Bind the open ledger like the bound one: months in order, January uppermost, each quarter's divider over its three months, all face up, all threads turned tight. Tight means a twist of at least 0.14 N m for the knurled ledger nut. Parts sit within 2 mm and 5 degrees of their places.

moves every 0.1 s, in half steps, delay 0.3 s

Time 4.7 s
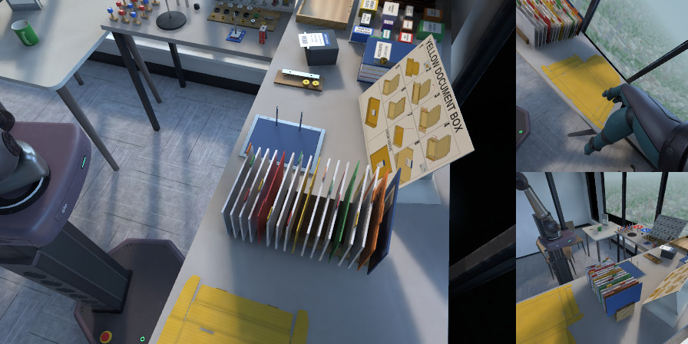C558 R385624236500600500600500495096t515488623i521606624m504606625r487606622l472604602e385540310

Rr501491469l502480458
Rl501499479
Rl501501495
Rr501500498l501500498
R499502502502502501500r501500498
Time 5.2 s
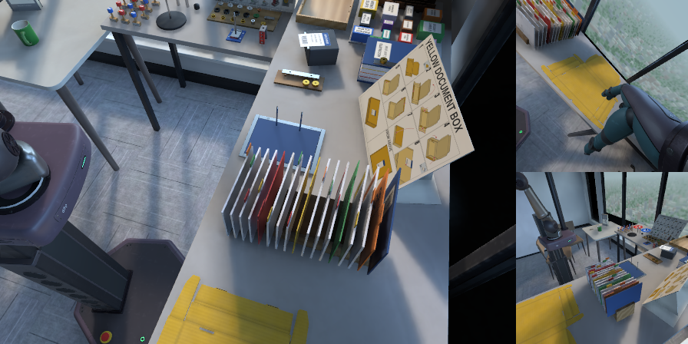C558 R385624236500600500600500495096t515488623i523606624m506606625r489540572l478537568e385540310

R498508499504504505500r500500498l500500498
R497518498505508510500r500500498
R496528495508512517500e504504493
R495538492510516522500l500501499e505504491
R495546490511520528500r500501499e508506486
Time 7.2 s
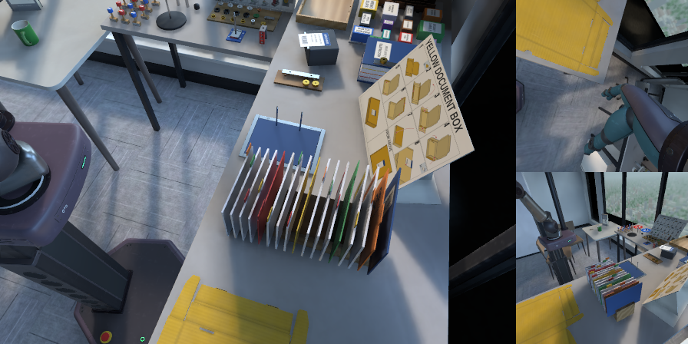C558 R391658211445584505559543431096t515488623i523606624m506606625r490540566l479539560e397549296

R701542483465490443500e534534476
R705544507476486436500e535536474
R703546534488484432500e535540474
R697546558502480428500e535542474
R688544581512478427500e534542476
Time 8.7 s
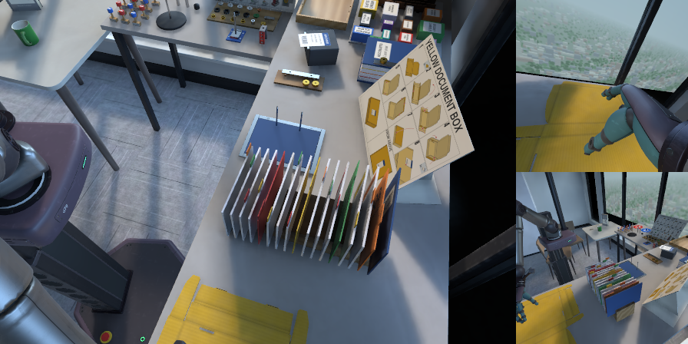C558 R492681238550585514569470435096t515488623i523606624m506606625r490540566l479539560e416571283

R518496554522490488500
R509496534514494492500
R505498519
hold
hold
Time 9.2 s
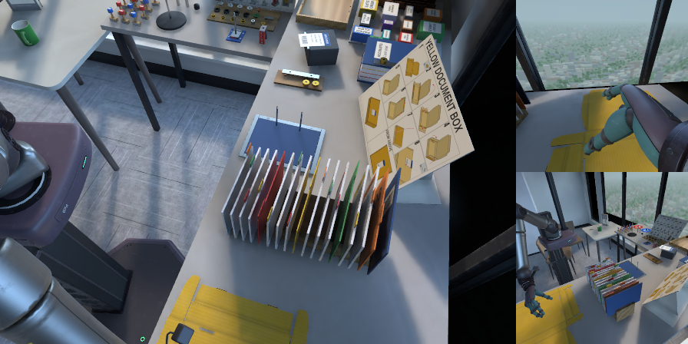C558 R500680255559572537572474436096t515488623i523606624m506606625r490540566l479539560e419575281

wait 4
R496498502
R495496504
hold
hold
hold
Rt500501500i500499500m500499500
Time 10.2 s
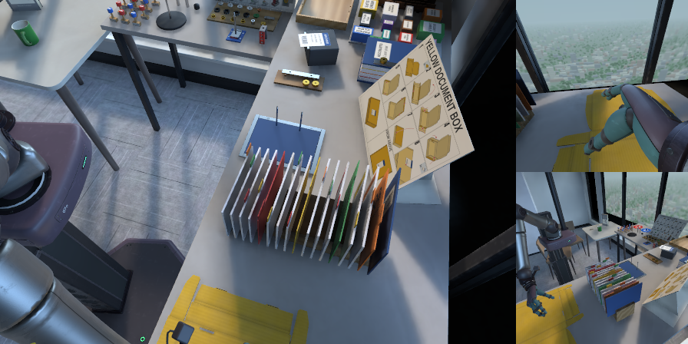C558 R500680256559571539573475436096t515488623i523606624m506606625r490540566l479539560e419576281

R503498511504496500500t500512501i500485501m500488500
R508496521508494498500
R513494536514492497500t500513501i501487500m500488500
R517492546518490497500t500511500i501489500m500488500
R514490553521488497500t500512500i500488500m500488500
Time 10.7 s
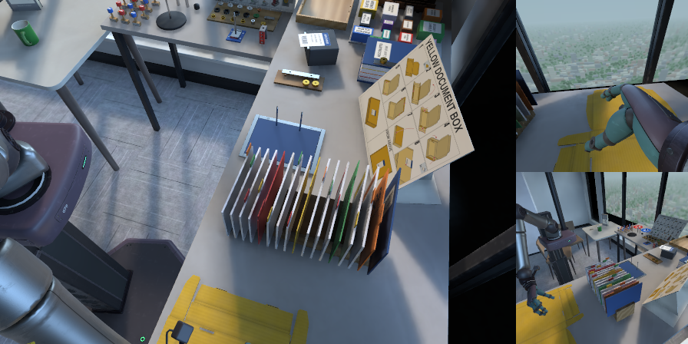C558 R501680257559570540573475436087t515495624i523595626m506599625r490540566l479539560e419575281

R512488557522488495500t500512500i500488500m500488500
R508486559523488493500t500511500i500488500m500488500
R503484560525488494500t500510500i500488500m500488500
R500486561524488496500t500509500i500488500m501488500
R497486562524486496500t500510500i500488500m501488500
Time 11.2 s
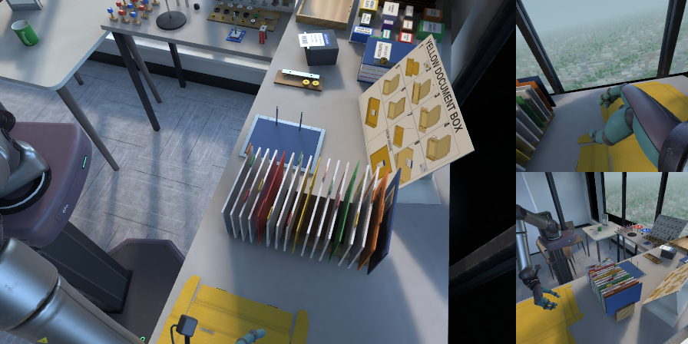C558 R503678266557564552577481439053t515512625i524578625m506582625r490540566l479539560e419576281

R494488562522486495500t500511500i500494500m500489500
R494492562523486493500t500511500i500496500m500494500
R496494563523488493500t500503499i499497499m500497499
R496498563524488496500t501513496i498492498m499492497r500500498l500500498
R499500563524488496500t500504499i500498499m500497499r499500500l501500500
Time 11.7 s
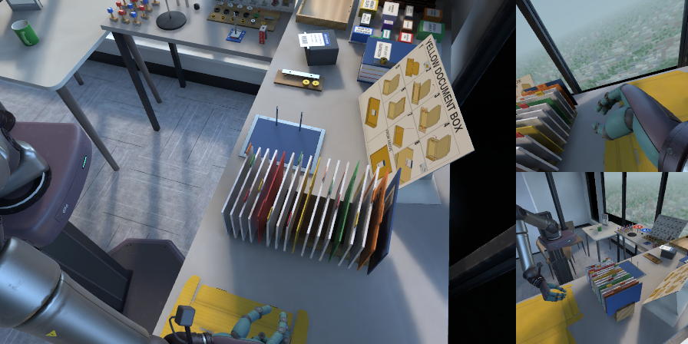C558 R504675280554551567582488444017t515529625i524560626m506561626r490540566l479539560e419577281

R500504564524488496500t501511497i500496499m500495498r500500498l501500498
R505506564523488493500t501514495i499494498m500494498r500500497l501500497
R506510563522488495500t499495502i500504501m500504502r500500501l500500501
R508510564522486495500l500500502
R510512563524486496500r500500502
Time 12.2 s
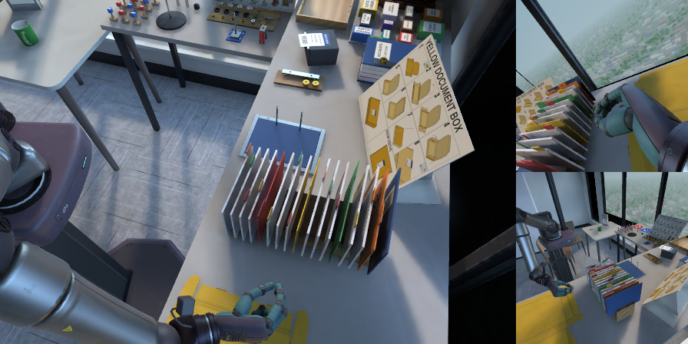C558 R504675293549537579586494449000t516542622i523554624m506554623r490540564l479539558e420580279

R511514561522488495500r500500501l500500501
R513516560522490495500
R514516561518492494500
R514516561514492497500
R512514552
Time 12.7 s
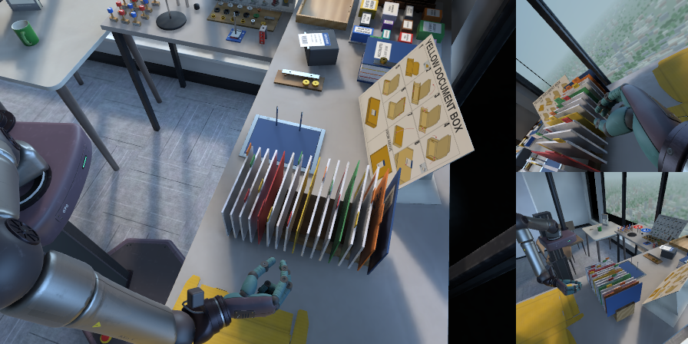C558 R506676304543523587590498456009t515535624i523559625m506559626r490540566l479539559e424588278

R511510542
R506506528
hold
hold
hold
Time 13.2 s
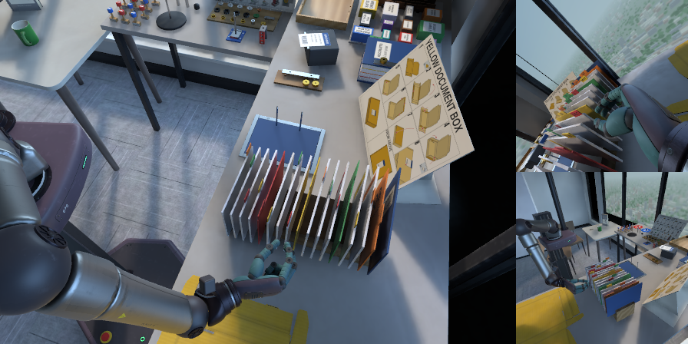C558 R509679316540514591592500460009t515535624i523559625m506559626r490540566l479539560e429594279

hold
R501498510
R506496520501500498500
R510496530
R511496535
R509498534
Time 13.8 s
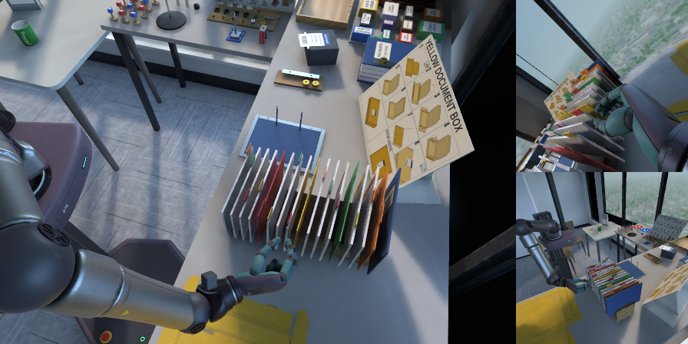C558 R509680317540514591592500460009t515535624i523559625m506559626r490540566l479539560e430595279

R508498529
R503498518
R501498510
hold
hold
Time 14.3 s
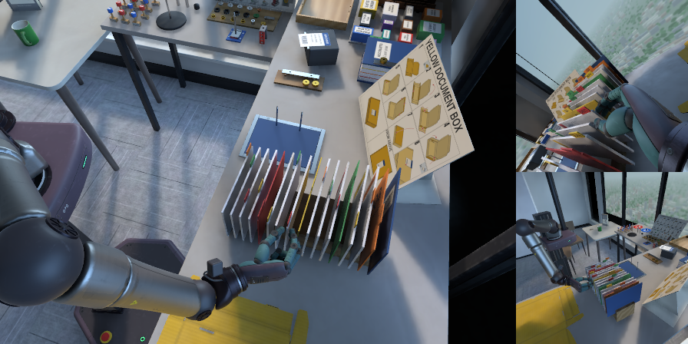C558 R512679323540514591592499460009t515535624i523559625m506559625r490540566l479539560e432595281

Rm500501500
hold
Rt500505500i500496500m500496500
hold
Rt500505500i500496500m500496500
Rt501500500i500495500m500501500
Rt501507498i500497499m500497499
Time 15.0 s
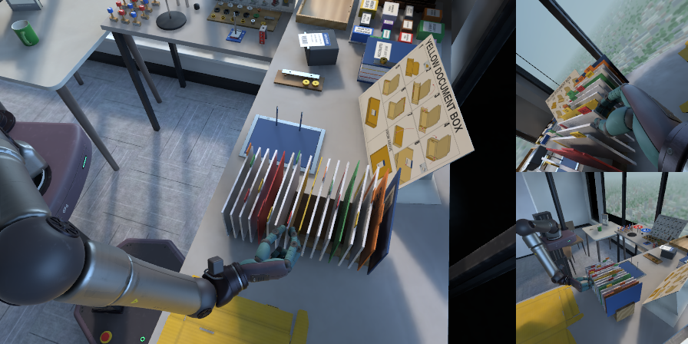C558 R512679324540514591592499460005t515537625i523557625m506556625r490540566l479539560e432595282

Rt503523491i498491496m499490495r500500498l500500498
Rt505536481i496485492m499483491r500500497l501500497
Rt505538478i496482491m498482489r500500497
Ri497481491m500481489r500500497l501501497
Rt506536479r500500497
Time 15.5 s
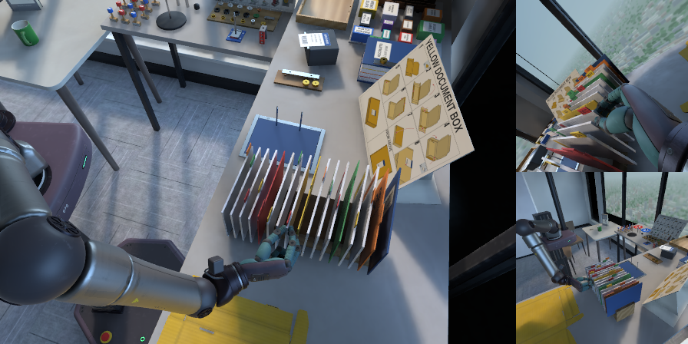C558 R512679324540514591592499460000t515539624i524554625m506555625r490540566l479539559e432595282

R499500502r500500497l500500498
Rr500500497l500500498
hold
Rr500501497l500501498
hold
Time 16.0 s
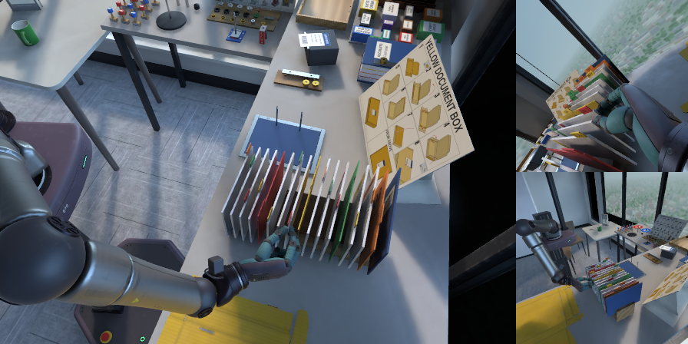C558 R512679324540514591592499460000t515541624i521555625m506555625r490540560l479540555e432595282

Rl502498501
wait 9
R494494494
R491484488
R490464482
R490442482
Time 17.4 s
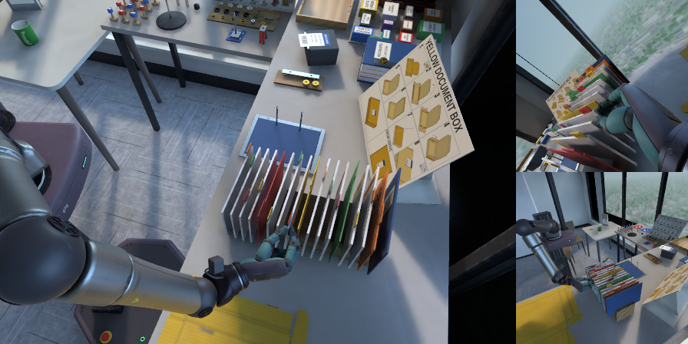C558 R512679324540514591592499460000t515541624i521555625m506555625r491541557l480538554e432595282

R492416486
R496394491
R498376496
R497364501
R497362501504500500500e441398534
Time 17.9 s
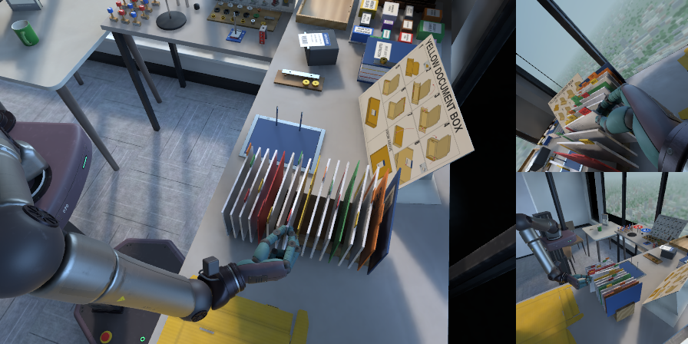C558 R511670321540514591592499460000t514541624i521555625m506555625r491541557l480538554e429588282

R497364501506500501500e440406536
R497380501515502507500
R497394505523504509500
R497416508534506514500
R498430511540508515500
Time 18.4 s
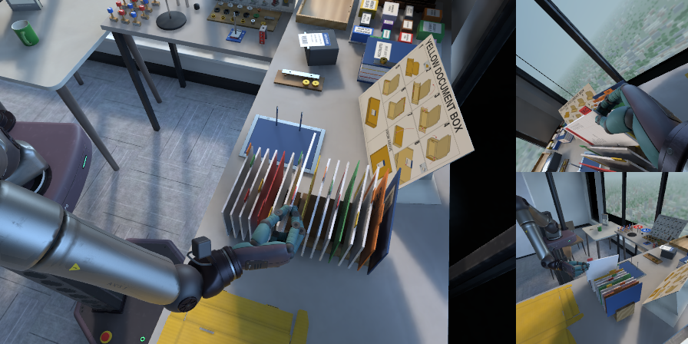C558 R511643321540513591591501460000t515541624i521555625m506554625r491541557l480538554e419568289

R496444518545510518500
R495452523545510518500
R493460531546510521500
R491464537546510521500
R491472544546510521500
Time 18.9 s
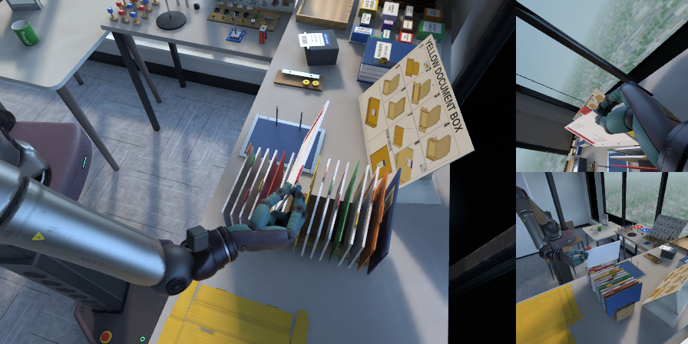C558 R511627323544495590588520458000t515541624i521555625m506554625r491541557l480538554e411558294

R490478550545510523500
R490486555543510522500
R488490561542512524500
R486496564543512526500
R485500566543512526500
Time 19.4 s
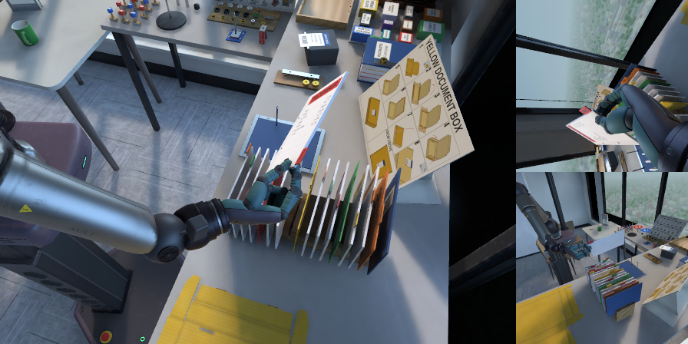C558 R510620330553476581580546462000t515541624i521555625m506554624r491541557l480538554e407553298

R484506568543512526500
R485510570540514527500
R483516574540514527500
R483518577539514529500
R482524578539514529500
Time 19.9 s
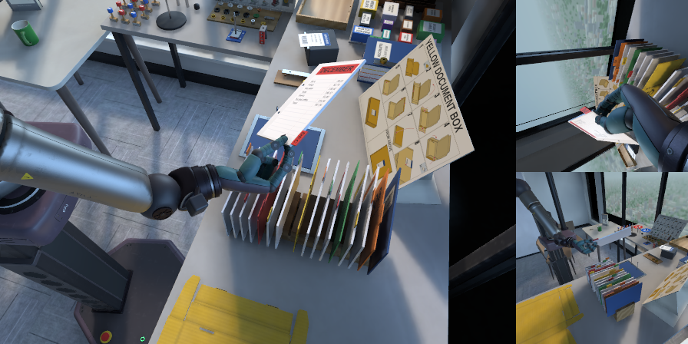C558 R509620343565464567567569472000t515541624i521555625m506554624r491541557l480538554e407550303

R481526580538516530500
R480532586535518531500
R477536590534520533500
R477540594532520532500
R475546597532522532500
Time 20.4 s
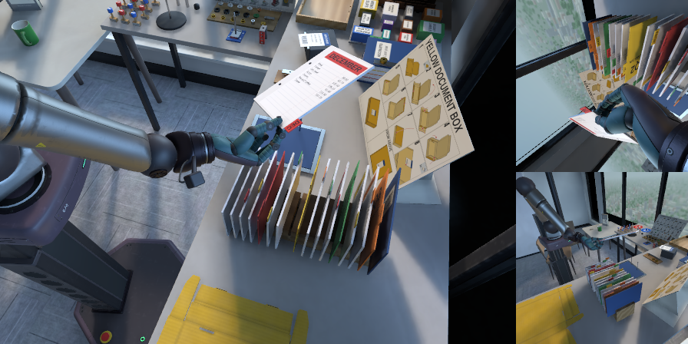C558 R507624356577462552551585486000t515541624i521555625m506554624r491541557l480538554e410548309

R472554603528526531500
R470562609525530532500e556520591
R468572612519532530500
R465580613511536528500
R463588609504538524500
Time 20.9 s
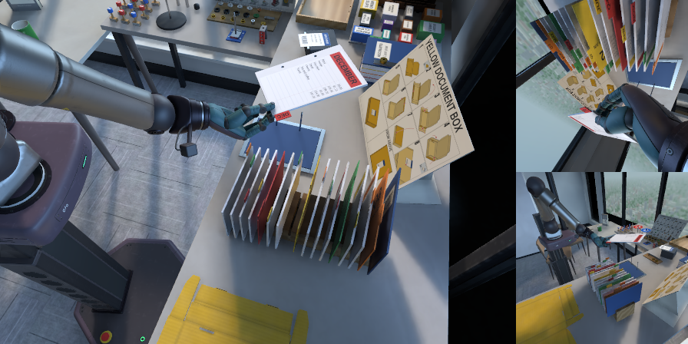C558 R503634377592473529528596501000t515540624i521554625m506554624r491541557l480538554e417549321

R460596607498542518500
R458602599491544511500
R457604589485544505500
R455606576482538498500
R456606564482532496500
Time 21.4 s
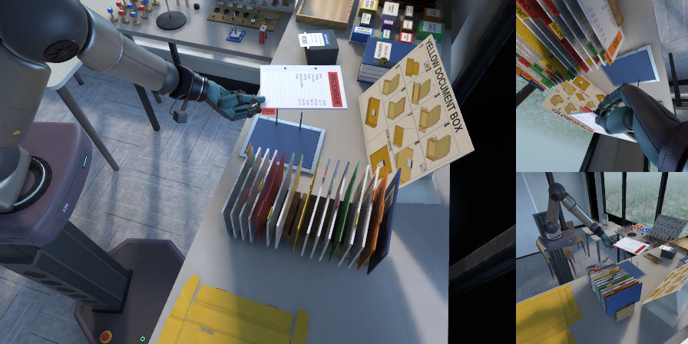C558 R498652398599488503512599502000t514540624i521554625m506554624r491541557l480538554e432559343

R458596549487522494500
R465582534491514495500
R477552519
hold
R494508501
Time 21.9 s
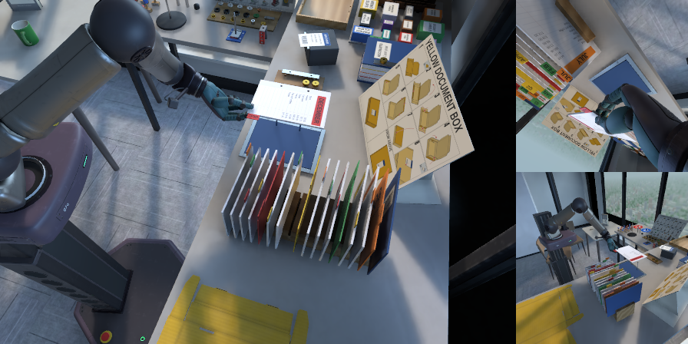C558 R490673412597487481511599488000t514540624i521554625m506554624r491541557l480538554e443582371

hold
hold
hold
hold
hold
R498498496
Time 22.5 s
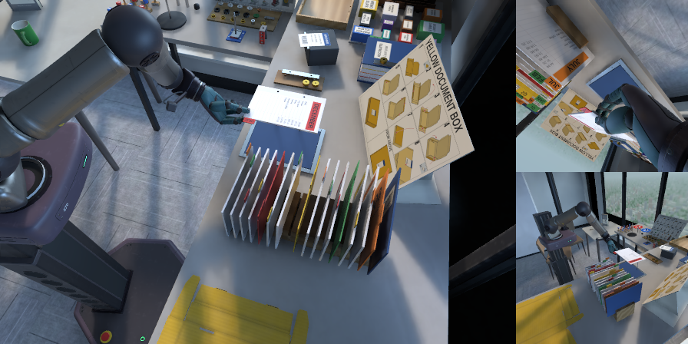C558 R488678414597485480512598487000t514540624i521554625m506554624r491541557l480538554e443590377

R499498494
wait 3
R498514499494502506500
R497530501489504510500
R497540501489504510500
R498540499493504507500
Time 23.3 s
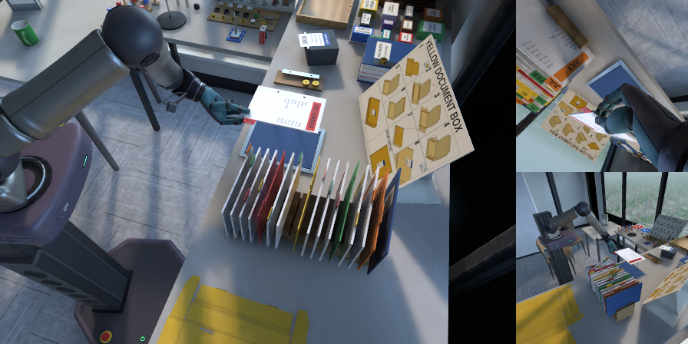C558 R488678414597486480512598487000t514540624i521554625m506554624r491541557l480538554e443589377

R497526498
hold
hold
hold
hold
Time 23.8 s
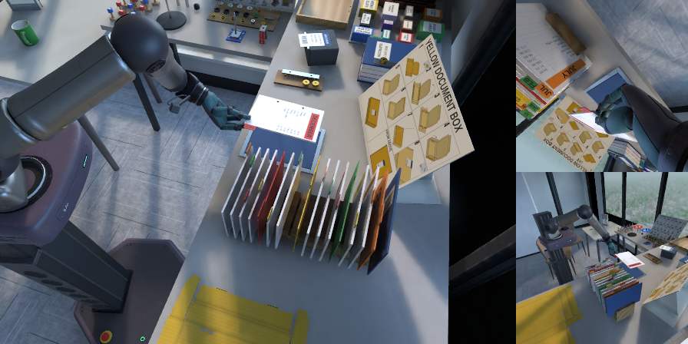C558 R488685414597490478506598481000t514540624i521554625m506554624r491541557l480538554e444595379

R498500499
R498502499500498500500
R498506499
R499510497
R499514497
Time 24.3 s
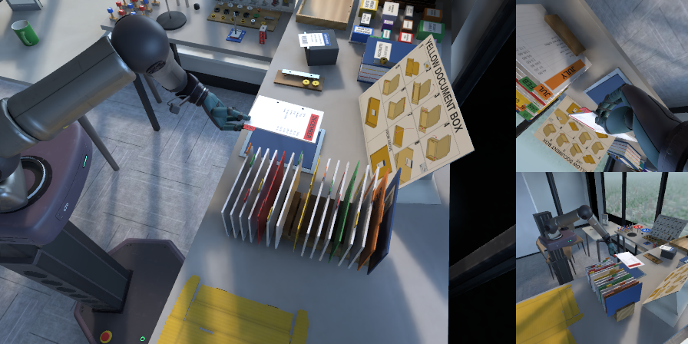C558 R488686414597490478505598481000t514540624i521554625m506554624r491541557l480538554e444595379

R498516499501500498500
R497518498
R497522498
R497532498
R497542498
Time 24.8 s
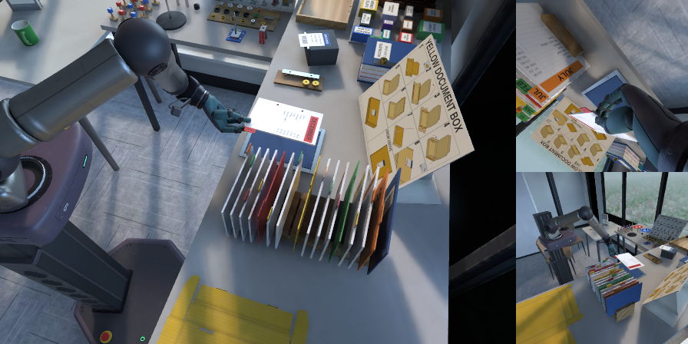C558 R488688414597491479505598481000t514540624i521554625m506554624r491541557l480538554e445597379

R498552499
R498556499500500500500
R498552499496502507500
R497544498492504516500
R497532498486508527500
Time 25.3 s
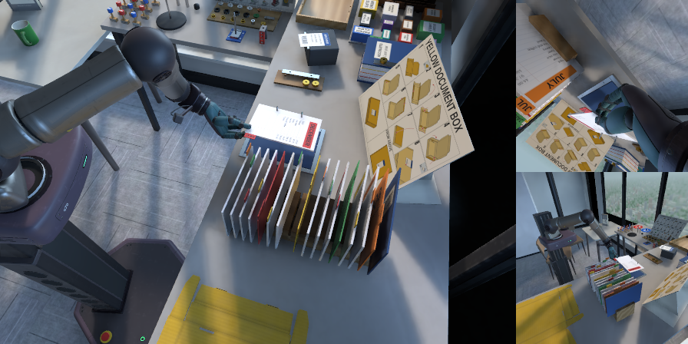C558 R488695414597491479505598481000t514540624i521554625m506554624r491541557l480538554e445603382

R498522499483510534500
R497518501480512540500
R497516501479512541500
R497514501480512540500
R499510502482510536500
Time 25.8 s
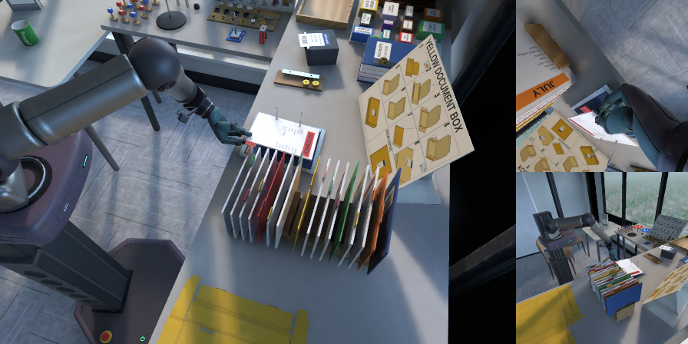C558 R488705414597503475490596474000t515540624i521555625m506553624r491541557l480538554e446609382

R499508502487506525500
R498504499
R498500499497502505500
hold
hold
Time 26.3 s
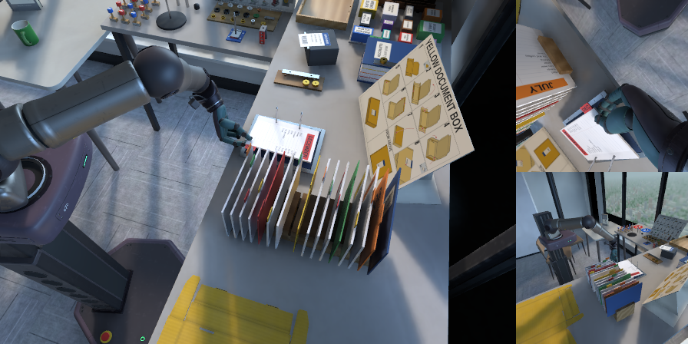C558 R488708414592523467466587464000t517542624i521557626m506553624r491541557l480538554e447613381

hold
R497496498t502528486i499484493m499487493l500500501
Rt500510496i500494498m500495498l500500501
R490492501t500499500i500501500m500501500l501500500
R479490503t500497500i499503500m500503500l501500500
R463490510t500496500i499504500m500505500
R454492514t499494500i501504499m499506500r500499502l500500503
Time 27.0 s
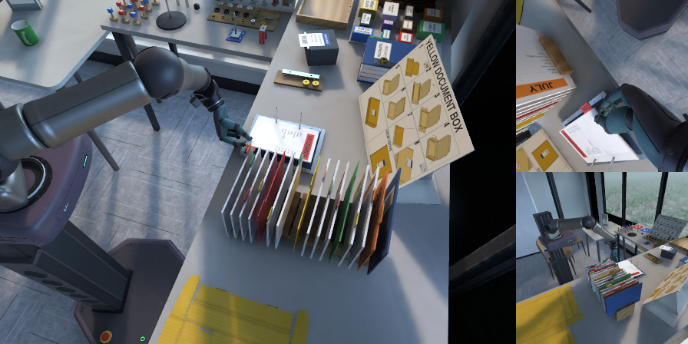C558 R488709414591523466464586463000t517541624i521558626m507553625r490541557l479538554e447613381

R460496511i502503499r500499506
Rt499497500i502500499m500502500
Rt499499500i502498500l500500502
Rr500500502
Rr500500502
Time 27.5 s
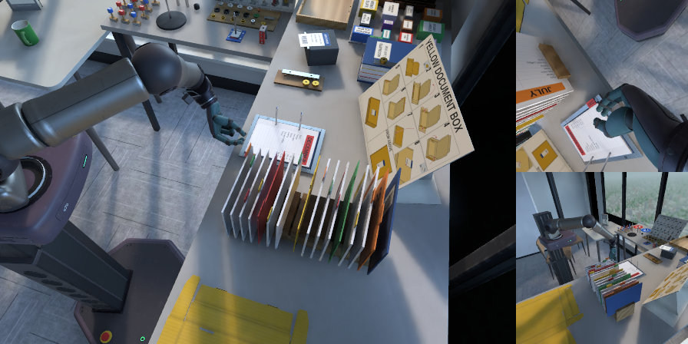C558 R482707416591523466464586463012t516534624i522563625m506560625r491540560l479538556e446612383

Rl500500501
R499494497500498500500m500501500r499501502l500501502
R505472496500488500500t500505499i499497499m500498499r499501501l500501501
R511444493501476498500t500501500i500498500m500498500r500500501
R520414487499460497500t500506498i499497499m500497499r500500499l500500499
R526394481499448497500t501513496i499493498m500494498r500500497l500500497
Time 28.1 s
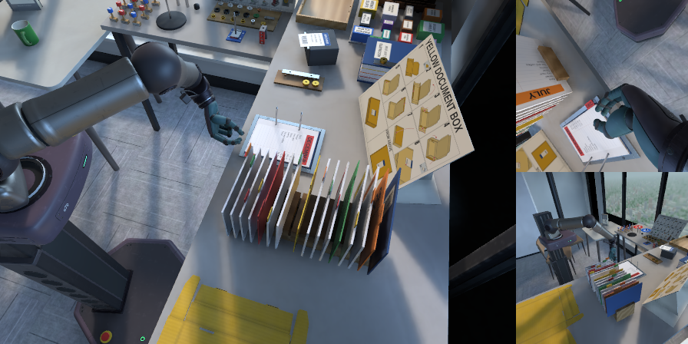C558 R481707417591524466464586463013t515533624i524561625m506561625r491540565l479538558e446612383

R527384475499440494500t500501500i500499500m500499500r500500501l501500500
R528380470498436492500t500504499i500498499m500498499r500500499l501500499
R526380462497434486500t499492503i501504501m500503502r500500502l500500502
R526380455496434483500
R524380442495436481500
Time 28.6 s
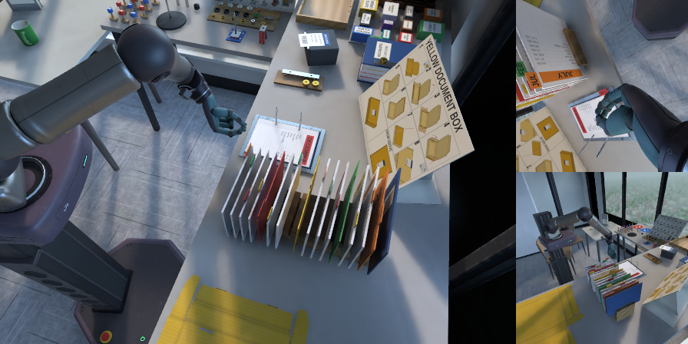C558 R485691416597522492477586455000t516543621i523555624m506556623r490540564l479539558e447595374

R523380429495438478500i500501501
R520382414492440474500t500499500m500501500
R515388399490442470500
R510400381489444468500
R502414367487446464500
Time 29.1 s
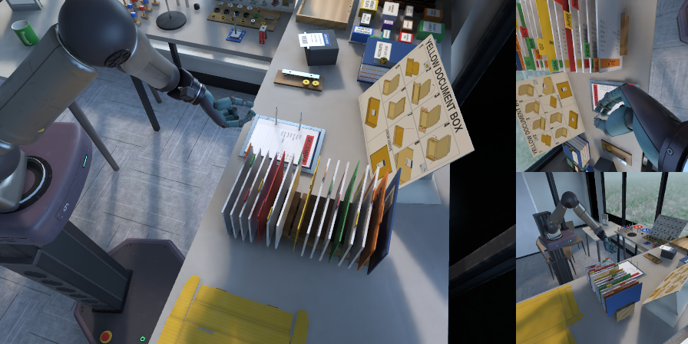C558 R491667408593511535509586450008t515535624i524559625m506558625r490540566l478539560e440569353

R496434354484450462500
R490452345481452458500
R483472341478456456500
R476488337475460454500
R471508338470466453500
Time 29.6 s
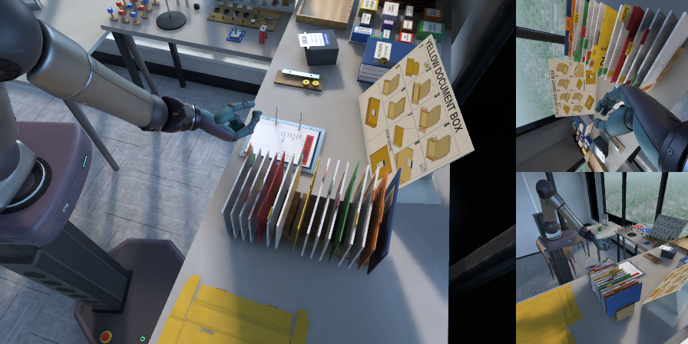C558 R493647386574497567546576453009t515535624i524559626m506559625r490540566l478539560e424553326

R469524342466470453500
R466542350460474454500
R465558359457478455500
R464574372455482458500
R467588386453486462500
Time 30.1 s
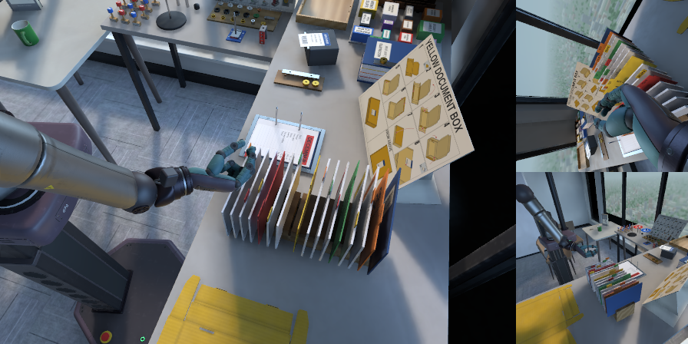C558 R489645354552492585577548457009t515535624i524559626m506559625r490540566l478539560e416557299

R471606409459490468500
R478618432466494474500
R486624466477496484500
R493616493485498491500
R499592513
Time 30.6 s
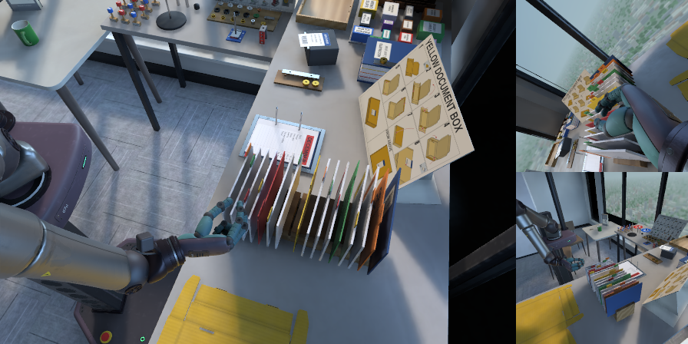C558 R483660328541507591590511459009t515535624i524559626m506559625r490540566l478539560e416573282

R503566521
R503536518
hold
R500504504
hold
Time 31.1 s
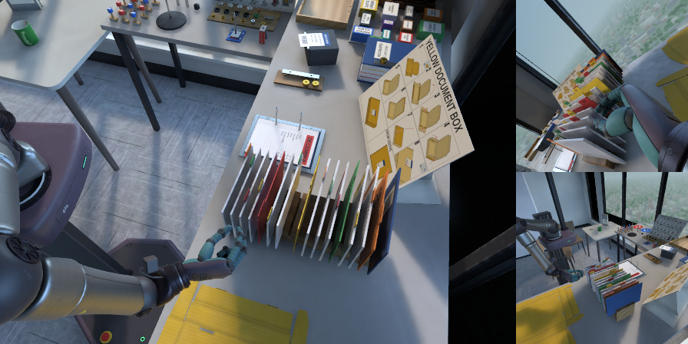C558 R482682325540514591592499460009t515535624i524559626m506559625r490540566l478539560e423593275

hold
hold
hold
R498500503
R500500504
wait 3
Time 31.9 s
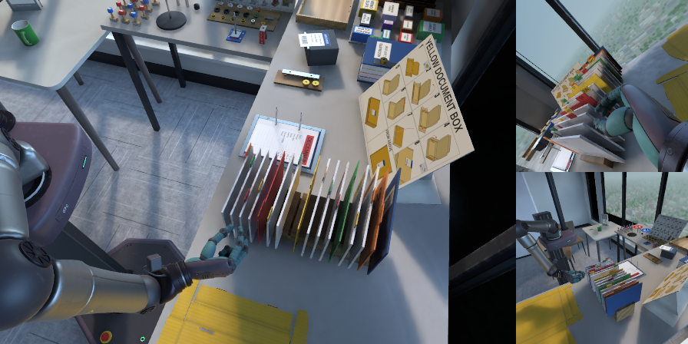C558 R482684327540514590591499459009t515535624i524559626m506559625r490540566l478539560e425595275

R498498511
R501496522
R504496531
R507498535
R506498532
R506498528
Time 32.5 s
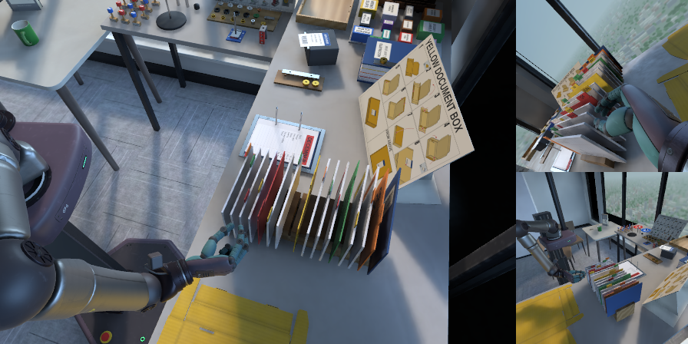C558 R482684328540514590591500459009t515535624i524559626m506559625r490540566l478539560e425596275

R505498519
hold
Rt500498501
hold
Rt500497501
